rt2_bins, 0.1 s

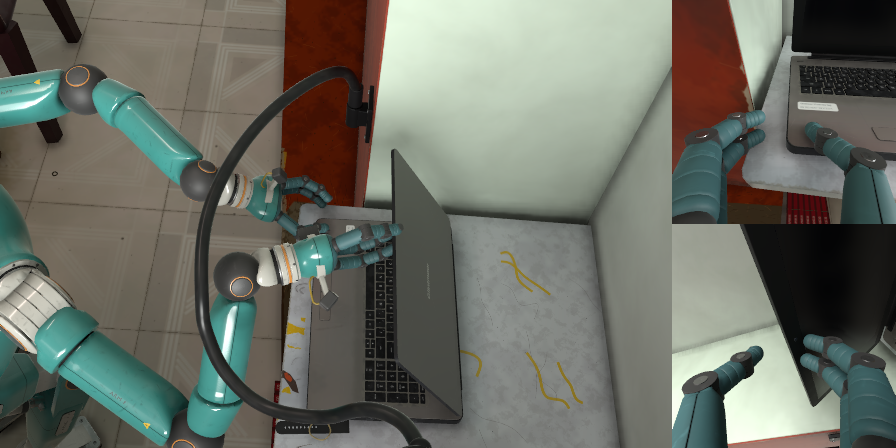R 574 -562 1004, 91 -41 4, 13 20 -97, 41, tips 0 -31 146, 12 29 146, -12 25 146. L 623 -356 791, 70 -58 -42, -65 -76 -3, 42, tips 0 31 146, 12 -28 146, -12 -28 147. Camera 44 -980 2032, 39 39 -83, 75 -66 4

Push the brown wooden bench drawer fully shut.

0 132 123 131 131 128 126 202 128 128 128 128 128 128 128 128 128 128 128 128 128 128 128 200 128 127 128 128 128 128 128 128 128
